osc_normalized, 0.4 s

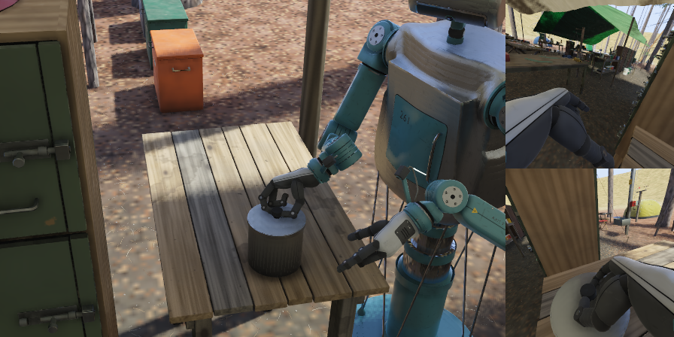R 534 15 133, 56 45 -70, 59 -81 -4, 11, tips 20 28 107, 18 63 108, 6 45 63. L 501 261 203, 56 -56 -61, -71 -71 0, 62, tips 15 5 125, 15 -99 126, 6 -44 74. Base. Camera 1117 1037 992, -39 -76 -53, -90 44 2

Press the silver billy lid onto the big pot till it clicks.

[-0.026, -0.020, 0.051, 0.000, 0.000, 0.000, 0.69, 0.004, -0.109, 0.051, -0.028, 0.130, 0.063, 0.000, 0.000, 0.000, 0.000, 0.000, 0.000, 0.000, 0.000, 0.000, -0.29, 0.000, 0.000, 0.000, 0.000, 0.000, 0.000, 0.000, 0.000, 0.000, 0.000, 0.000, 0.000]
